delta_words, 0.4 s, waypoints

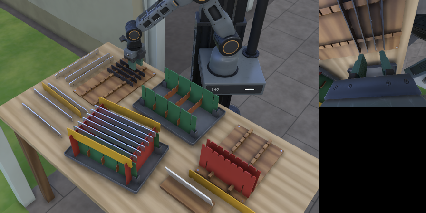R -111 1049 1320, 1 100 0, 65 -1 76, 36. Base. Camera 1952, 0 71 70, 100 0 0

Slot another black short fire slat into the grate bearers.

R left 20 down 9 away 28 tipaway 0 B500500500
